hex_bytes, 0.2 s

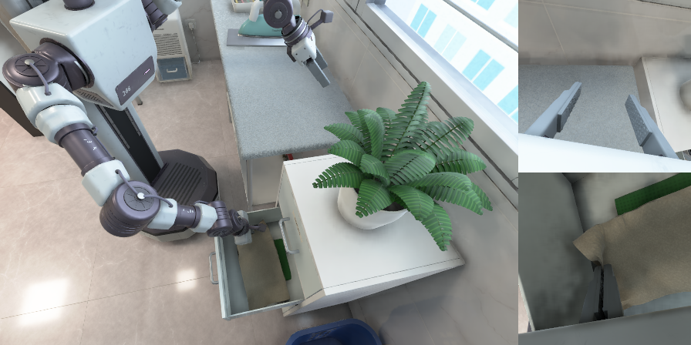R -8 911 331, 32 92 22, 19 17 -97, 2. L 202 421 633, 67 74 -5, -8 1 -100, 76. Camera 962, 2 83 56, 100 -2 0

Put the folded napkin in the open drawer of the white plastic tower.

8007FC80A800800800FFF80080080080080080045C
